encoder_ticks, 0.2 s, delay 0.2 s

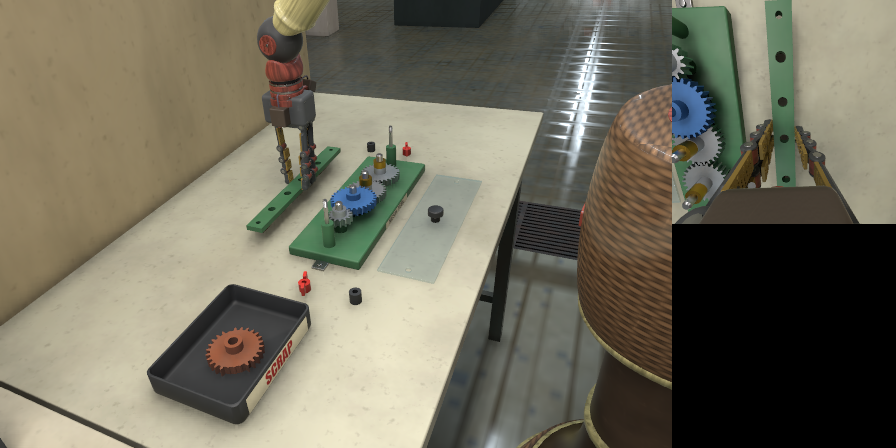R joints -7 52 23 63 0 42 -94, 748 84 55, 0 0 -100, 98 19 0, 33. Torso joints 351. Base. Camera 83 808 571, 52 -65 -55, -81 -58 -8
1972,2641,2307,2761,2047,2524,978,33,351,0,0,2048

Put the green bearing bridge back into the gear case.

1975,2483,2321,2877,2047,2551,975,24,351,0,0,2048
